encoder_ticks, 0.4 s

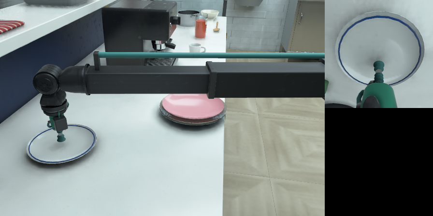R joints -58 91 298 298 0 -91 58, 624 910 28, 0 0 -100, 0 -100 0, 40. Torso joints 620. Camera -136 1064 531, 73 -49 -48, -56 -83 0
1391,3079,298,298,2047,1016,2705,40,620

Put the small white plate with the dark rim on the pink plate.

1391,3063,298,298,2047,1031,2705,0,620
